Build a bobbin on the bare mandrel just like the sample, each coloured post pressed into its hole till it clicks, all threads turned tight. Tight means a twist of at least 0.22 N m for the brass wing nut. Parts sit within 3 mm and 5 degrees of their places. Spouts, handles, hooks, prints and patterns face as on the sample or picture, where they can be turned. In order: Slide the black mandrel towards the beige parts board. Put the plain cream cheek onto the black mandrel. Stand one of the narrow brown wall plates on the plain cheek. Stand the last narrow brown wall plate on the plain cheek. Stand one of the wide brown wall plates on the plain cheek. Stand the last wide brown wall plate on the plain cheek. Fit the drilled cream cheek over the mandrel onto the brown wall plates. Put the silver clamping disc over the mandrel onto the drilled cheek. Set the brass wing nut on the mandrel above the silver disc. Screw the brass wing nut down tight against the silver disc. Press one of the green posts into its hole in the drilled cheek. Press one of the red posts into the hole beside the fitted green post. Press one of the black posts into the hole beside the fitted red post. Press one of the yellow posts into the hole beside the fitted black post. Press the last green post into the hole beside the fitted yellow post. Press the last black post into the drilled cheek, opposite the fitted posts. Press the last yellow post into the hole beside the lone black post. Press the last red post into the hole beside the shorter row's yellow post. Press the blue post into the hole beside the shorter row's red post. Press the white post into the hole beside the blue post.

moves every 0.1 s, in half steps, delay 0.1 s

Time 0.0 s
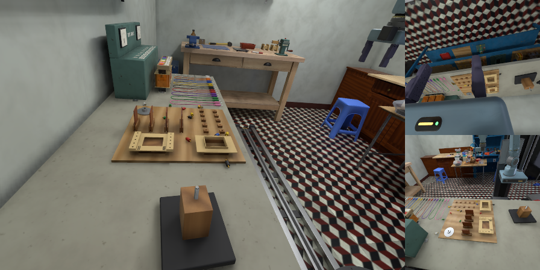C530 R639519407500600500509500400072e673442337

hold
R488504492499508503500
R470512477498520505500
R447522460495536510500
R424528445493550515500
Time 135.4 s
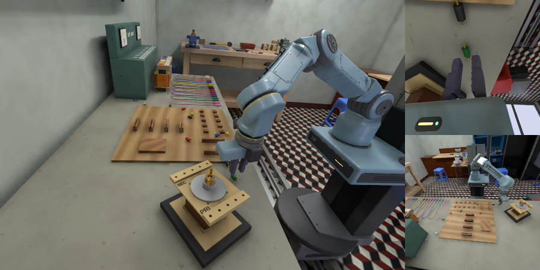C530 R534587353495599513593500536017e586514409

R503486501572500527500
R504488499562500524500
R504490499550500520500
R502504499532500512500
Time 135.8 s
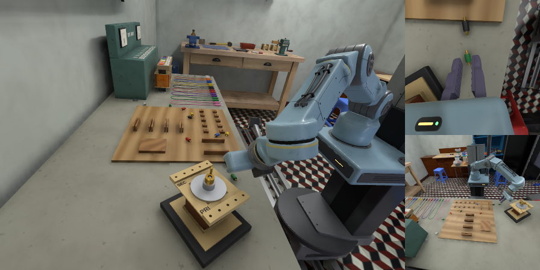C530 R534584353478579557594500535017e597518384

R502516499515500505500
R501514502505500502500
R500506500e494508502
hold
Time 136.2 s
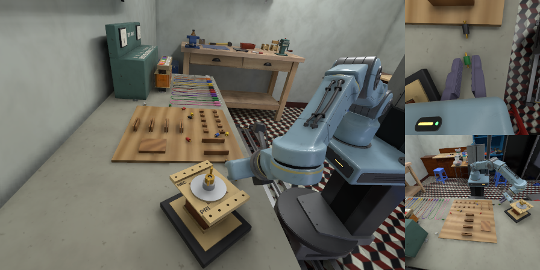C530 R535586353475571566594500535017e599523377

hold
R496512500500498500500
R490524497
R491526499
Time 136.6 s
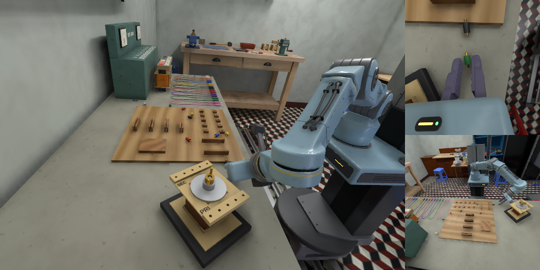C530 R534588353474571565593500536017e598525378

R496520500500498500500
R497516499
R500516500
R500510500
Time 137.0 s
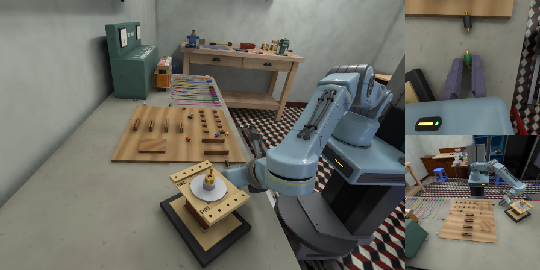C530 R533592353474571565593500537017e597529377

hold
hold
R500502500500500500483
hold
hold
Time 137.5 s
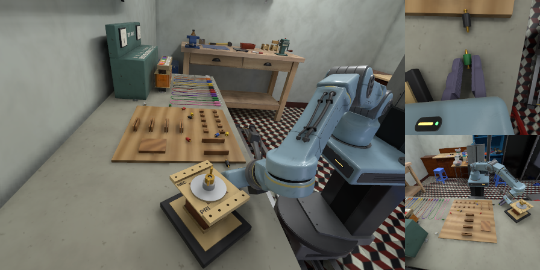C530 R533593353474571565593500537013e597529377

hold
hold
hold
hold
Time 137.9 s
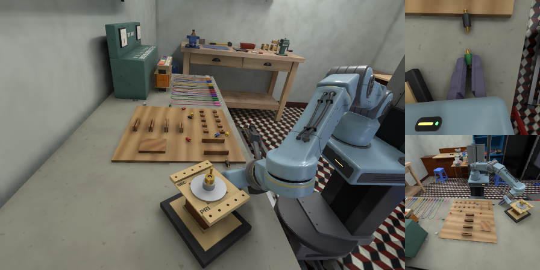C530 R533593353474571565593500537010e597529377

hold
R498480501498500501500
R496452500494502502500
R490418497484506508500
R481398494469512514500
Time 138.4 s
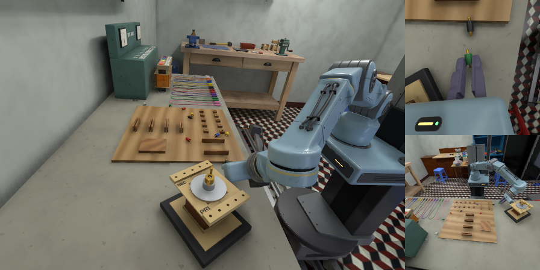C530 R532586352473573563593503536010e598526378

R469390490452518520500
R455398487441524524500
R441424484433528525500e478464568
R427448480424532524500
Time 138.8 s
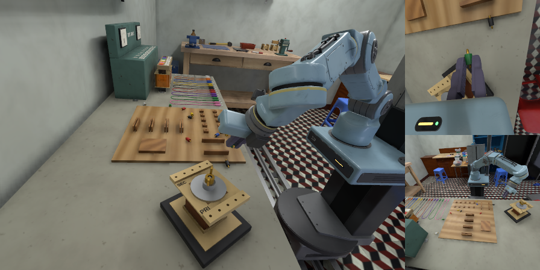C530 R524563350468587536595529515010e598511387

R420476481422534518500
R420492479418534515500
R423506477418534509500
R428508480418534503500
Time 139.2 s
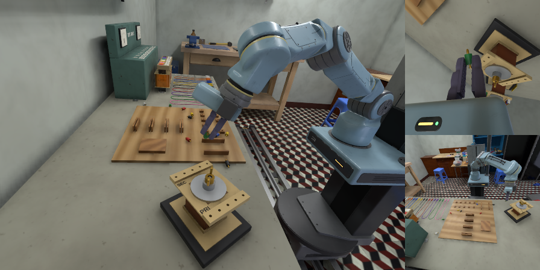C530 R507558346459591491588536470010e591511402

R438504482423530499500
R448500485428526495500
R466500489445518495500
R478500493463512497500
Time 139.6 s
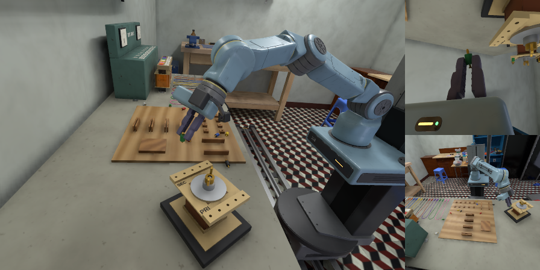C530 R495558342455576453578508438010e583518415

R492500495482504498500
R497502499495500498500
R500502500
R500502500500500500500e498506505
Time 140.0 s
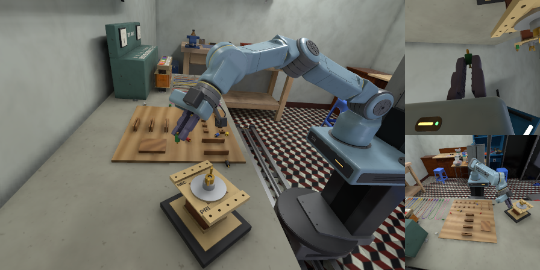C530 R493557341455571446576499435010e581520419

hold
hold
B500502500
B500510500
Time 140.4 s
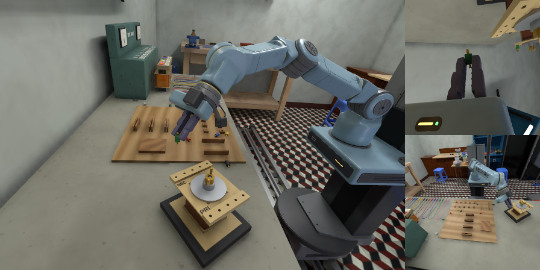C530 R493557341454571446576499435010e580521420

B500524500
B499537500
B499542500
B500537500
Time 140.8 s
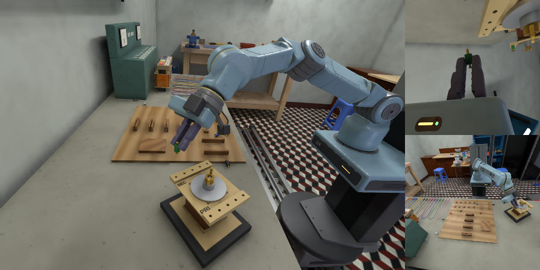C530 R494558330455571446576499435010e581521411

B500523500
hold
hold
hold
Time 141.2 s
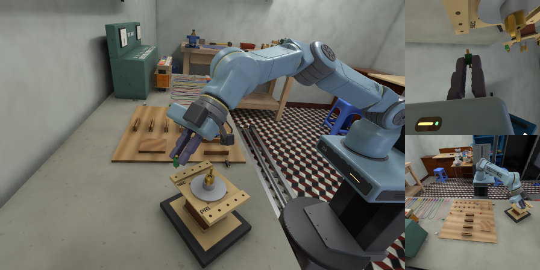C530 R495558321454571446576499435010e582521399

hold
hold
hold
R500516500
R498528501
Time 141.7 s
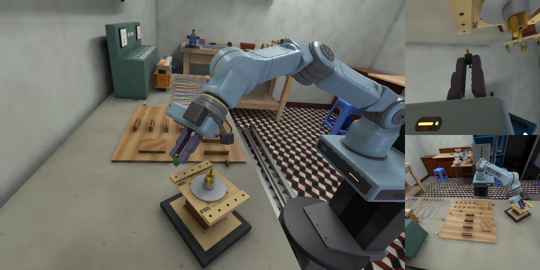C530 R495558322454571446576499435010e582521400

R498522501
hold
hold
hold
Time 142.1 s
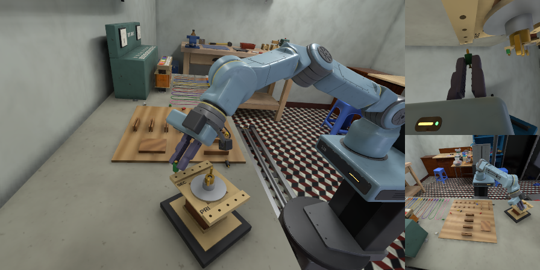C530 R495561322454571446576499435010e581523401

R500510500
R501518502499500498500
R501520502
R500514500
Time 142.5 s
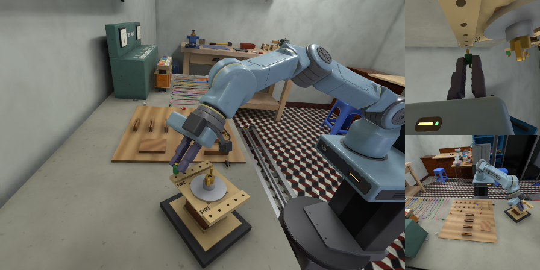C530 R495564322455571446576499435010e581523401

hold
R500502500
hold
hold
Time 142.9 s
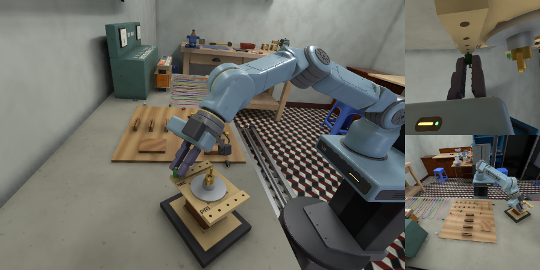C530 R495565322455571446576498435010e581524401

R500500500
R500504500
R500510500
R500512500
R500516500
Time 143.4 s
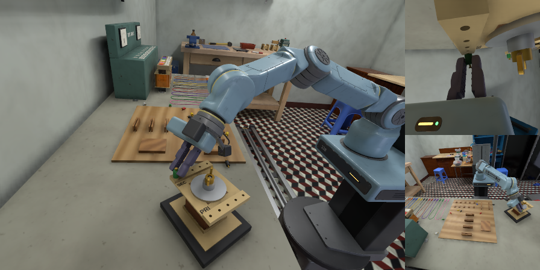C530 R495566322455570445576499435010e581524401

R500522500
R500526500
R500530500
R500534500
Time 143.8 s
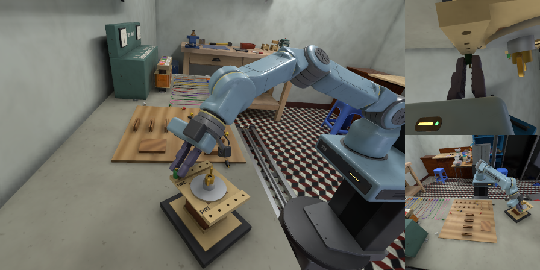C530 R495566322454569445576499435010e581524402

R500538500
R497504499500500500510
R497504499501500497506
hold
